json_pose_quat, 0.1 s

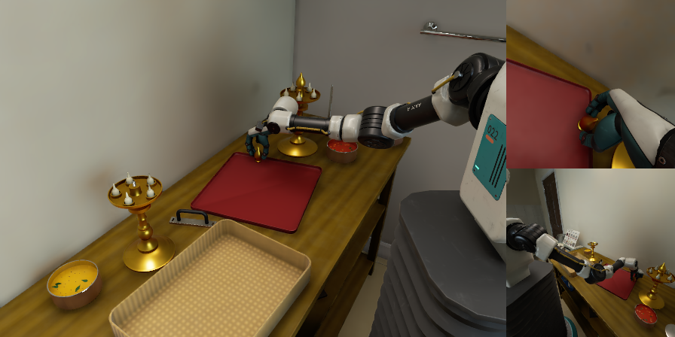R 455 -679 34, 0 0 -100, 76 -65 0, 37, tips 15 21 124, 23 73 125, 6 73 126, -10 40 66, -21 39 60. Base. Camera 423 505 728, 4 -84 -54, -100 -3 -2
{"arm": {"position": [0.455, -0.679, 0.034], "rotation": [0.001, -0.909, -0.417, 0.001], "gripper": 0.037, "thumb": [0.015, 0.021, 0.124], "index": [0.023, 0.073, 0.125], "middle": [0.006, 0.073, 0.126], "ring": [-0.010, 0.040, 0.066], "little": [-0.021, 0.039, 0.060]}, "base": [0.000, 0.000, 0.000]}

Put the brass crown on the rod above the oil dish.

{"arm": {"position": [0.454, -0.679, 0.034], "rotation": [0.000, -0.909, -0.417, 0.002], "gripper": 0.035, "thumb": [0.015, 0.022, 0.124], "index": [0.023, 0.070, 0.125], "middle": [0.006, 0.070, 0.125]}}
